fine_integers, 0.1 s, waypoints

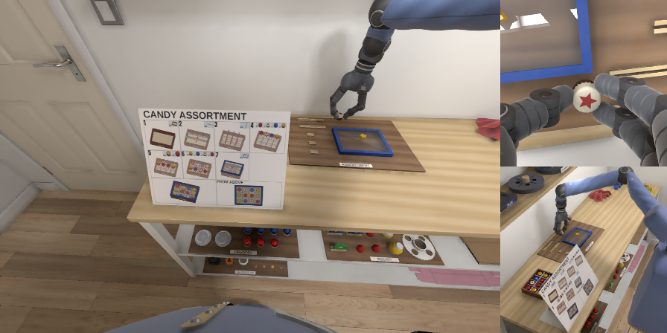R 888 -299 93, 1 7 -100, 13 99 7, 17, tips 0 -20 177, 15 19 178, -15 20 178. Base. Camera 135 3 555, 66 8 -75, 11 -99 0
88776,-29896,9289,2041,31271,1147,1726,0,-2036,17652,1517,1909,17801,-1517,1971,17827,0,0,0

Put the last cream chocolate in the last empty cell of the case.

84749,-19732,9202,2677,31191,1187,250,0,-1143,17321,1517,1227,17588,-1517,1228,17571,6,-21,2
